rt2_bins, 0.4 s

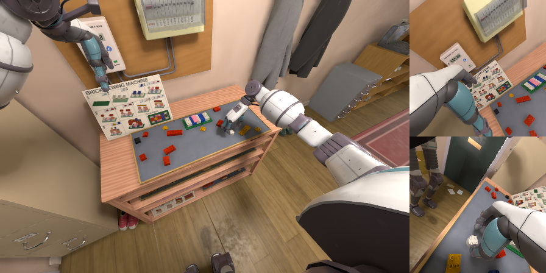R 651 -379 832, 0 0 -100, -12 99 0, 43, tips 21 26 153, 34 89 154, 9 90 154. L 688 129 1249, 0 0 -100, -100 0 0, 119, tips 22 14 152, 30 -130 154, 6 -130 154. Camera 150 -25 1496, 59 -21 -78, -33 -94 0

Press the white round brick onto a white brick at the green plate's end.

0 129 129 125 128 128 128 163 128 128 128 128 128 128 128 128 128 128 128 128 128 128 128 0 128 128 128 128 128 128 128 128 128
